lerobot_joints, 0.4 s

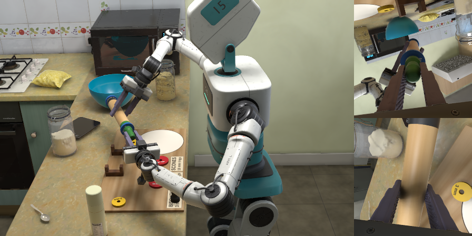R joints 109 58 -100 130 -114 69 155, 497 -178 155, 61 15 -77, -75 -19 -63, 43. L joints 52 57 -72 114 -11 22 70, 447 5 162, 24 -97 0, 97 24 10, 27. Torso joints 392. Base. Camera 413 1594 1074, -8 -88 -47, -99 11 -4
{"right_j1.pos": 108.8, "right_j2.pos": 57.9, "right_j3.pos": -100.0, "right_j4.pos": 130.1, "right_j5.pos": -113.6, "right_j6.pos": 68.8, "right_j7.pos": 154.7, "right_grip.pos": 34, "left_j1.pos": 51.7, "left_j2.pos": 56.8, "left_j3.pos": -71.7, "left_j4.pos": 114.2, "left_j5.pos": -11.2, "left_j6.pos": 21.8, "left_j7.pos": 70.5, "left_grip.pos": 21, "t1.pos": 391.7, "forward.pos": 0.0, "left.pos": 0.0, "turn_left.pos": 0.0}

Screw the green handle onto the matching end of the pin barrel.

{"right_j1.pos": 110.3, "right_j2.pos": 53.2, "right_j3.pos": -98.4, "right_j4.pos": 122.0, "right_j5.pos": -100.7, "right_j6.pos": 73.6, "right_j7.pos": 147.9, "right_grip.pos": 26, "left_j1.pos": 41.4, "left_j2.pos": 53.9, "left_j3.pos": -58.9, "left_j4.pos": 114.1, "left_j5.pos": -29.7, "left_j6.pos": 24.4, "left_j7.pos": 31.2, "left_grip.pos": 0, "t1.pos": 391.8, "forward.pos": 0.0, "left.pos": 0.0, "turn_left.pos": 0.0}
